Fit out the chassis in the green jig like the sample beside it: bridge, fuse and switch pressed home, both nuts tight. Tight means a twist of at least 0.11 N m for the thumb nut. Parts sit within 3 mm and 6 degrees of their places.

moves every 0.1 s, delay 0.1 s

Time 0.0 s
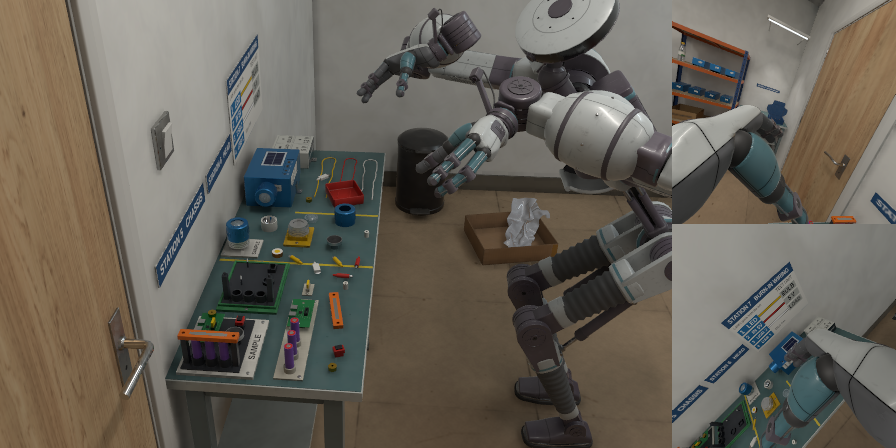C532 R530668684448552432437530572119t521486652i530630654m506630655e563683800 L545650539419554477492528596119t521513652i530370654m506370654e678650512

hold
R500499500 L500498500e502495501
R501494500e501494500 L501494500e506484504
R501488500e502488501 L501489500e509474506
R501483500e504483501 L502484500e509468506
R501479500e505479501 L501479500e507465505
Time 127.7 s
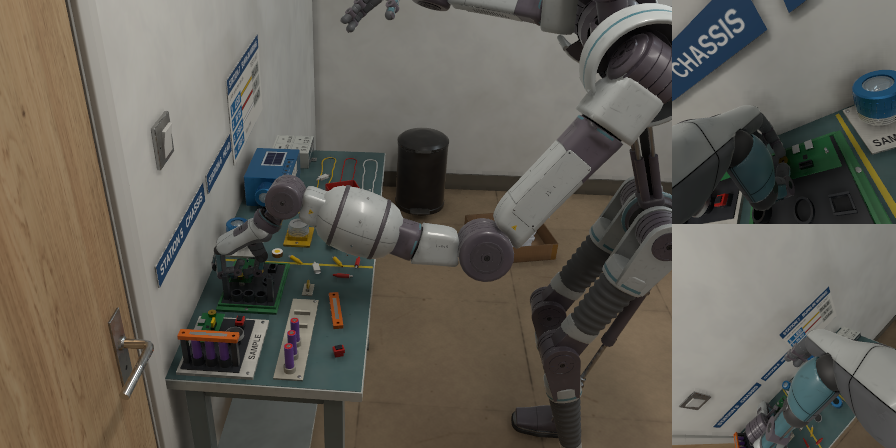C532 R519610648448552432437530571119t521486652i530630654m506630655e570621768 L444744584500600499599500512002t524460633i527428635m509446591e580713569

L499501500501526500500t501486494i503514493m500500496
L499501501501526500500m500500496
L499502501501525500500m500500496
L499502501500519500500t499493497i501507496m500500499
L500502501500511499500t500500499i499500500m500500502
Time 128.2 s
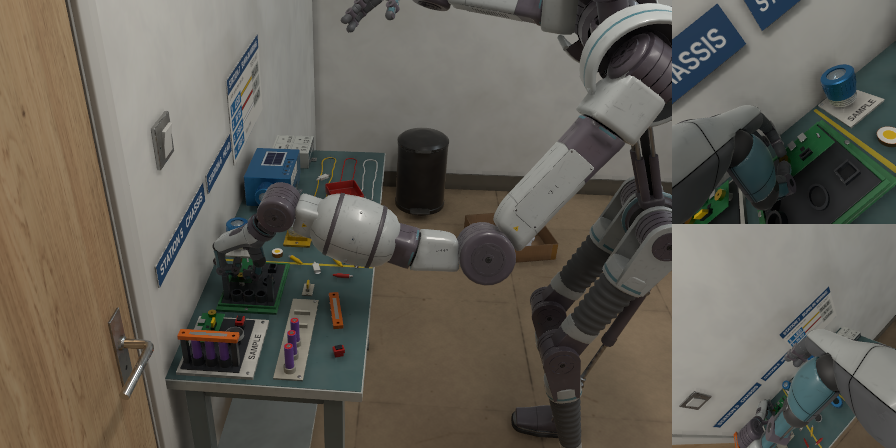C532 R520610648448552432437530571119t521486652i530630654m506630655e570621768 L444744584499600499596500471001t527459633i528428635m509446585e578709560

Lt500501500i499499500m500500503
hold
L500501500501491500500t500502500i500499499
L501500499501475500500
L501499499500463500500t500506501i499495500
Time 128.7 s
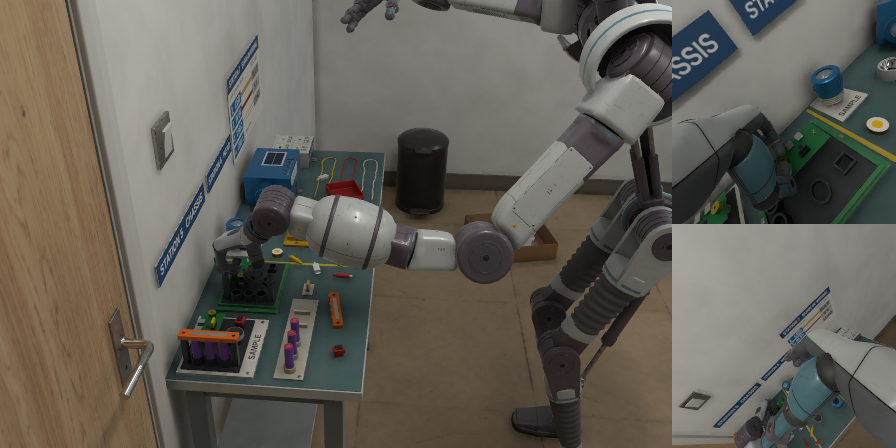C532 R519610648448552432437530571119t521486652i530630654m506630655e570621768 L444744584500600499593500462003t527460632i527426636m509446587e577708559

L501499501499459501500t498507501i498491500m500500503
L500498501499467501500t497495501i499499501m499500506
L501500500499482501500t497495500i499500500
Lt499496500i500499500
L500501499t500500499i500502499
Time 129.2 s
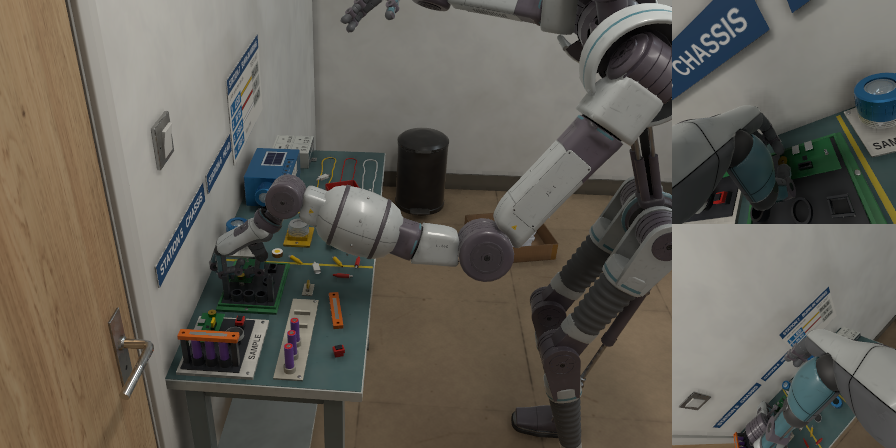C532 R519610648448552432437530571119t521486652i530630654m506630655e570621768 L444744584500600500599500517009t525462634i526421636m508446591e580713570

Lt501499498i501505498m500500498
Lt500498498m501500497
L500501501500502500500t500497499i500504499m501500496
L500501501500505500500t500498500i500501500m500500497
L500501500500510500500i500501500
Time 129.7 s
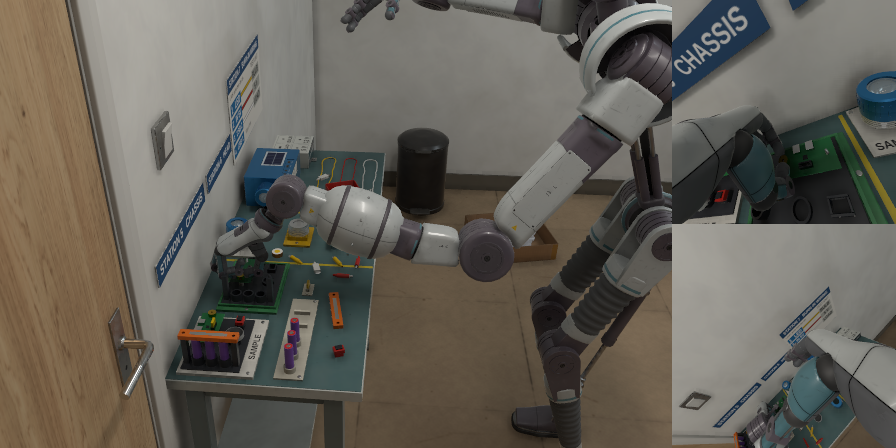C532 R519610648448552432437530571119t521486652i530630654m506630655e570621767 L444744584499600499598501518004t524460632i527425634m509446590e581713570

L499501499500516500500
L499501499500522499500t500498500i500502500
L499501500500525499500
L499501500501526500500
L499502500501525500500t500498500i500502500
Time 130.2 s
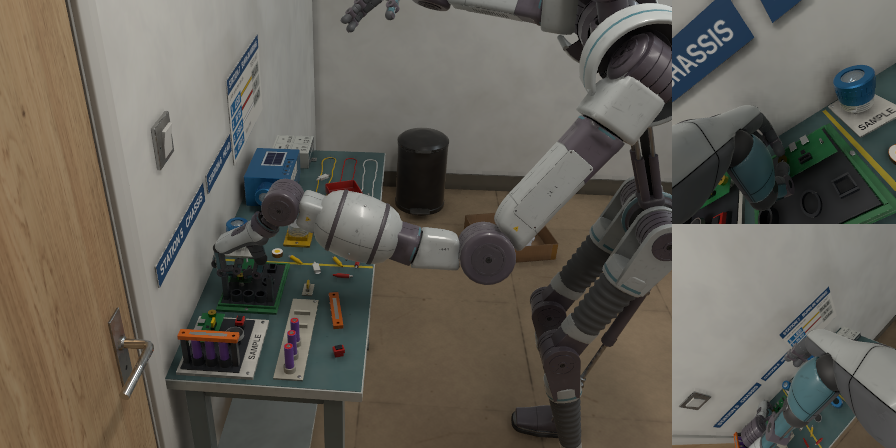C532 R519610648448552432437530571119t521486652i530630654m506630655e570621768 L444744584500600498599500488002t524459632i527426634m508446588e579711563

L499501499501519500500
L499501500501510500500
Li500503499
hold
hold
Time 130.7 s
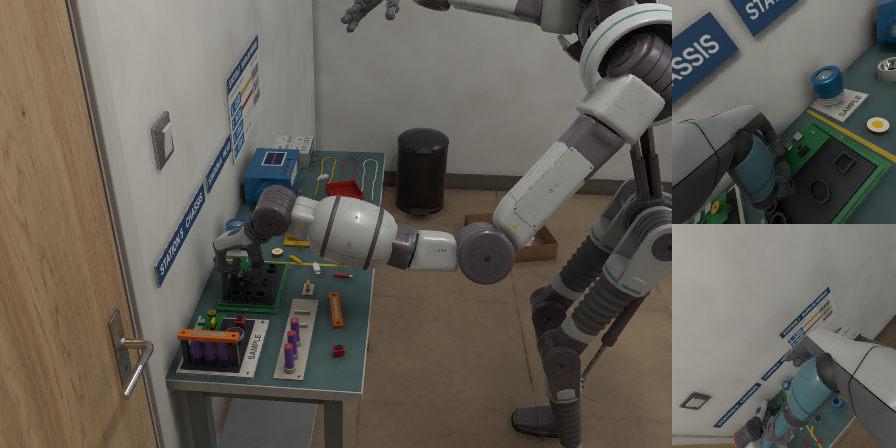C532 R520610648448552432437530571119t521486652i530630654m506630655e570621768 L444744584499600499593501462002t525458633i527426635m508446588e577707558

L500501499500500499500i500501500
Lt500499500i500499500
Lt500501500
L500501500500497500500i500499500
L500500500500484500500t500502500i500499500
L501499500500469500500t500502500i500498500
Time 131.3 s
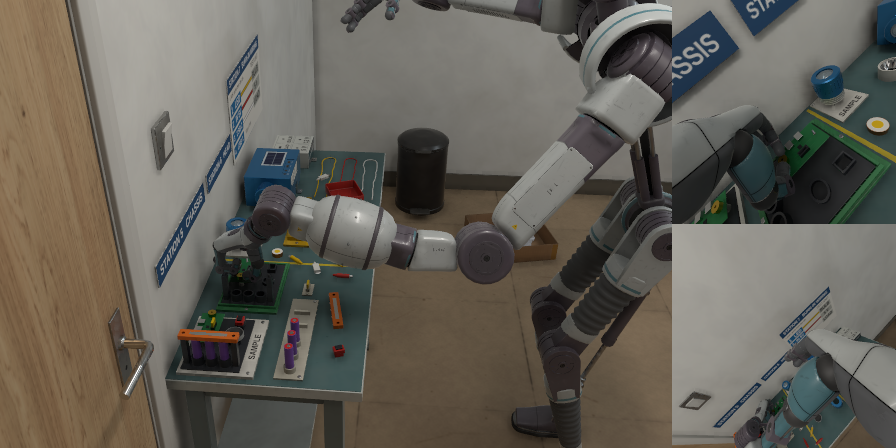C532 R519610648448552432437530571119t521486652i530630654m506630655e570621768 L444744584500600499593500463003t525459633i527425635m508446588e577707558

L501499500500461500500t500506501i499495500
L501500501500461501500t499498501i500501501m500500505
L501500501499474501500t499495501i500504501
Lt499495500
Lt500501500m500499501
